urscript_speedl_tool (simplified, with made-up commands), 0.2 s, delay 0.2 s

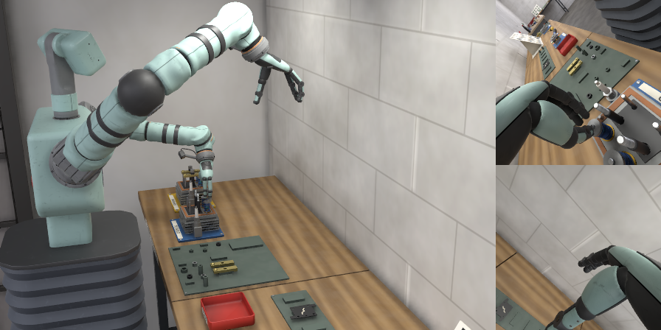R 61 292 1413, 0 100 0, 97 0 24, 81, tips 13 -10 103, 18 89 104, 3 90 105. L -163 743 2004, 0 100 0, -26 0 96, 9, tips 13 -29 104, 20 -50 105, 5 -50 106. Base. Camera 1756, -1 30 95, 100 3 0

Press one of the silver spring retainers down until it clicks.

right: speedl(in_tool([0.000, 0.000, 0.000, 0.00, 0.00, 0.00]), a=5)
right: rq_move(0)
right: set_thumb([0.000, 0.000, 0.000])
right: set_index([0.000, 0.000, 0.000])
right: set_middle([0.000, 0.000, 0.000])
left: speedl(in_tool([0.001, -0.001, 0.026, 0.00, 0.00, 0.00]), a=5)
left: rq_move(221)
left: set_thumb([0.000, 0.000, 0.000])
left: set_index([0.000, 0.000, 0.000])
left: set_middle([0.000, 0.000, 0.000])
set_base([0.000, 0.000, 0.00])
